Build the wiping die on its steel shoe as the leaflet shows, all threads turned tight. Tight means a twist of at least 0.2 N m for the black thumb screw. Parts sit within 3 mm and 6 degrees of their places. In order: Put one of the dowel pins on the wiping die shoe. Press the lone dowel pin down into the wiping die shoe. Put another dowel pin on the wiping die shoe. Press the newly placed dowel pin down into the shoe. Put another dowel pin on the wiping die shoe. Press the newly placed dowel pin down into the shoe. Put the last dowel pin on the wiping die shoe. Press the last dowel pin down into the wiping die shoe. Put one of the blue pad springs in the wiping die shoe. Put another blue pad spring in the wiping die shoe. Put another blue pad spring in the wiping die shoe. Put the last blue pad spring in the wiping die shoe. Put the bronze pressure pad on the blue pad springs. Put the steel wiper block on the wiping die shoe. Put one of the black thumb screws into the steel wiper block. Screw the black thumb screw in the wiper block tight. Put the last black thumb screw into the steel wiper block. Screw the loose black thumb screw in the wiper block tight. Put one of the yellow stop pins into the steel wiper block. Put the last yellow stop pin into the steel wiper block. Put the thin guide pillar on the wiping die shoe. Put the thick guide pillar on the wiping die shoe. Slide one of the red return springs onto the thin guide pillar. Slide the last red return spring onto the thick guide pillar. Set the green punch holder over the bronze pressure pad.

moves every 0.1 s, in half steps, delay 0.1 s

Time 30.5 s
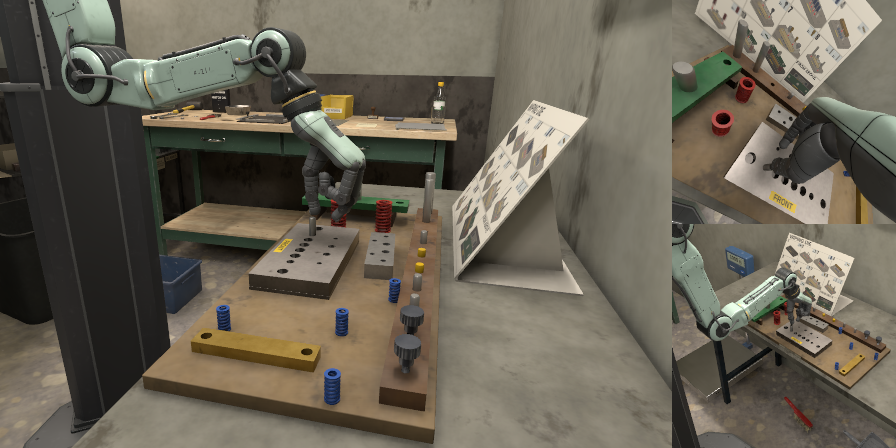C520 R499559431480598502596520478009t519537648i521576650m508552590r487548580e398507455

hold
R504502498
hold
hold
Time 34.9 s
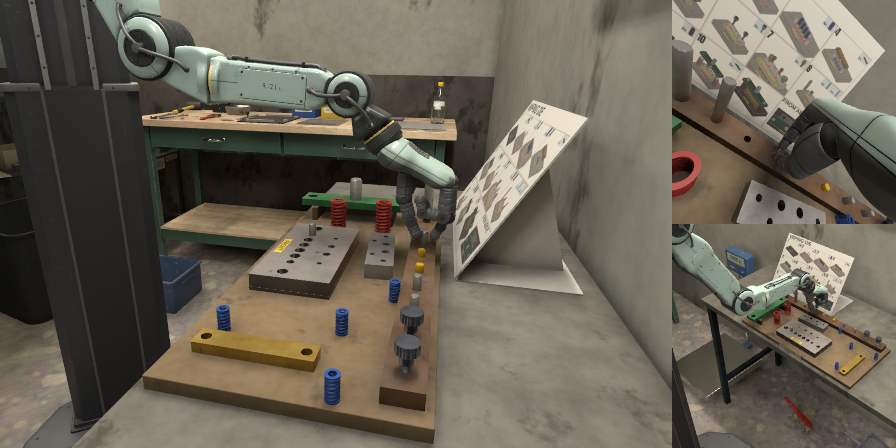C520 R542568428504600499597496478002t519542649i521572650m508552590r487548580e426496450

Rt500500499i500496500
Rt501505498i501496499m500500499
Rt501511496i501491496m500500496r500500497
Rt502517495i502487495r500500496
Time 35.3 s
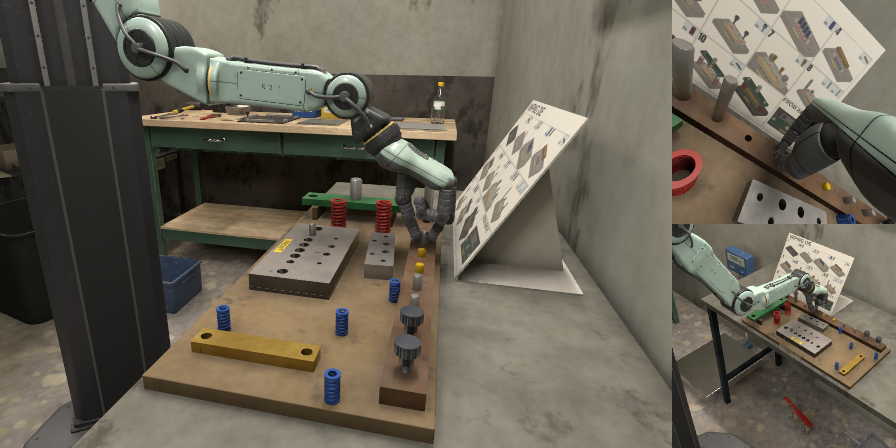C520 R542568429504600499597495478000t519543649i521570650m508552589r487548580e426496450

R500498500t502517495i502487495m500500496
R500488500m500500496r500500497
R502476499i502486495m500500496r500500497
R502468499m500500496r500500497
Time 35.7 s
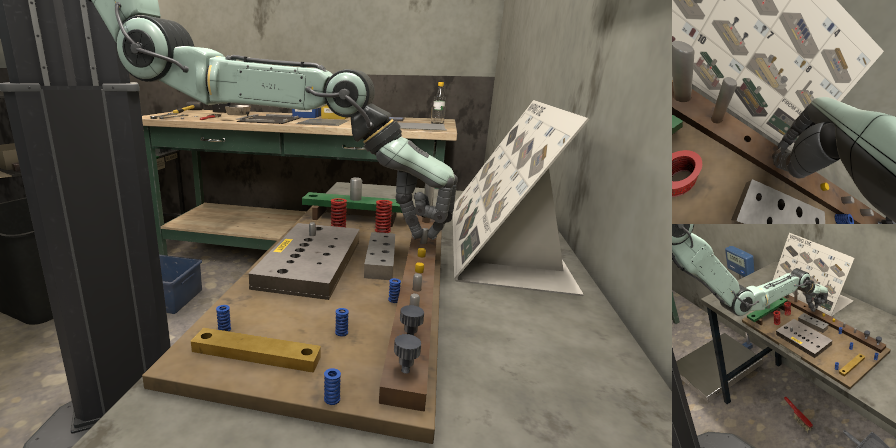C520 R541566429504600499597495478000t519545648i522570649m508553584r487548575e426496450

R495464498t502516494i503485494m500500496r500500497
R472462493m500500496r500501497
R446468488500498500500m500500496r500501497
R426480483i502485495r500501497
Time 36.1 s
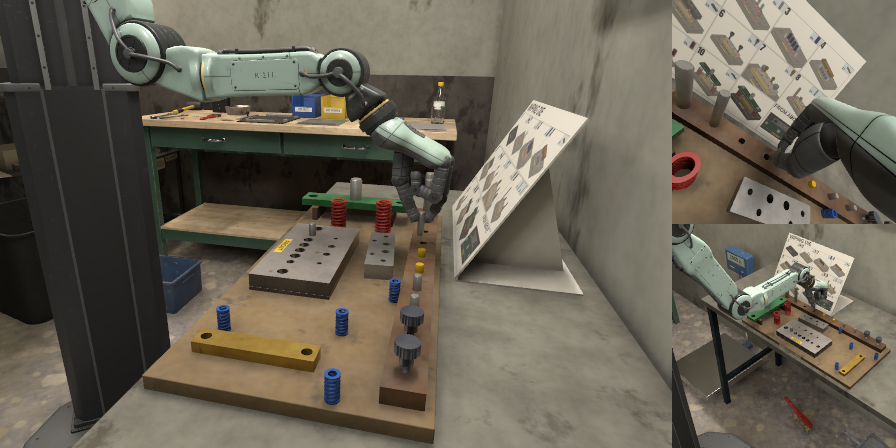C520 R538558427505600499597495478000t519545648i522570649m508553579r487549571e422498450

R414492480m500501498
R411500479m500501498r500501498
R411502479
R410504478
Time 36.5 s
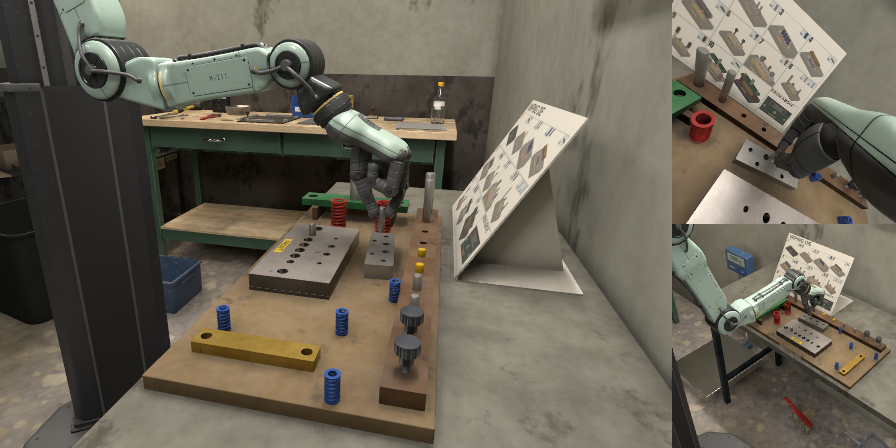C520 R519556423505600499597494478000t519545648i522570650m508554576r487550568e406504452

R413504479t503515495r499501499
R432512485
R456520490
R480518496
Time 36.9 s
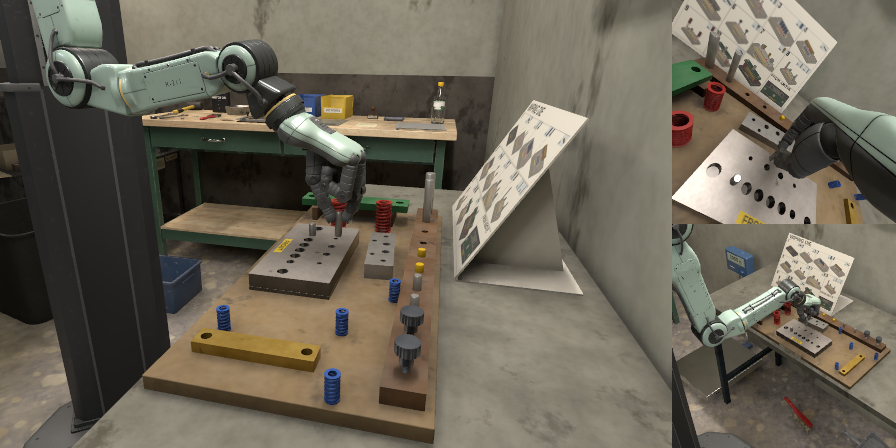C520 R503558419505600499597494478000t519545648i522570650m508554575r486551567e391508455

hold
hold
hold
R497502499501500497500
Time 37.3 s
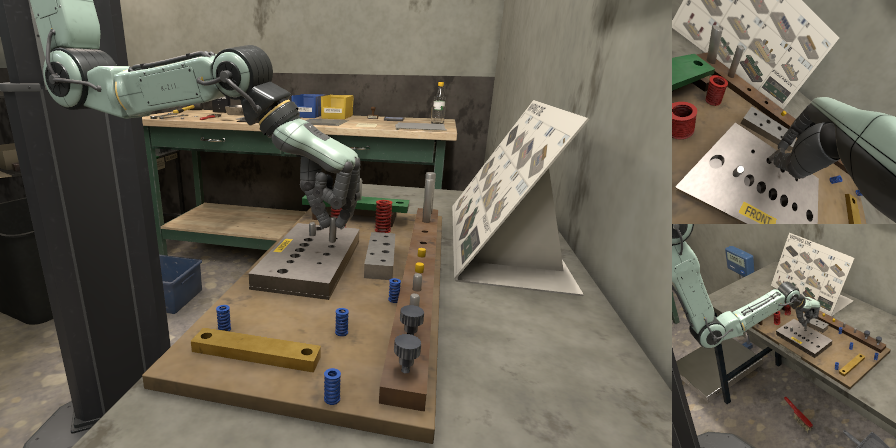C520 R502560419505600499598495478000t519545648i522570650m508554575r486551567e389508455

R497504499
R497504499500502496500
R497504499502502495500
R496506500502500495500
